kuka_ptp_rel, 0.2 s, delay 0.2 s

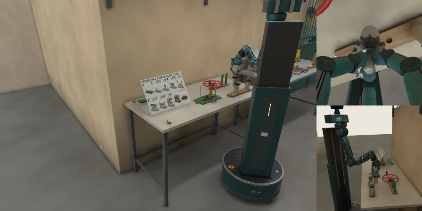R joints -21 8 114 34 -99 130, 393 183 189, 1 -2 -100, -13 -99 2, 6, tips 0 -11 151, 10 6 152, -10 6 152. Torso joints 813. Base. Camera -1750 505 797, 89 19 -41, 19 -98 -3

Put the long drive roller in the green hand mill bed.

PTP_REL {A1 -5.85, A2 2.74, A3 -2.41, A4 0.84, A5 1.13, A6 1.98}
GRIP(20.9)
